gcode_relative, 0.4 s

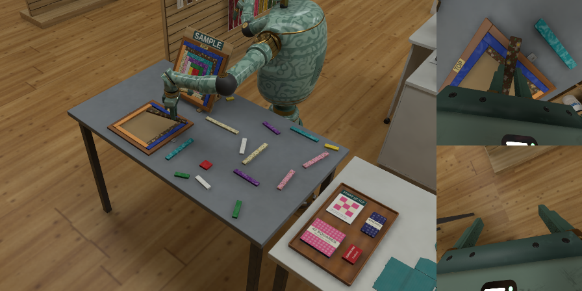R 492 -516 155, 33 -19 -93, -43 -90 3, 110. L 389 523 101, -1 0 -100, -26 97 0, 20. Base. Camera -471 1832 1313, 32 -67 -67, -90 -43 0

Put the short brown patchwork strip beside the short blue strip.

T2 G91 G1 X55.9 Y-45.2 Z-16.1 A-1.9 B7.4 C-18.9 S11.3
M100 (base) -0.2 -0.3 0.0
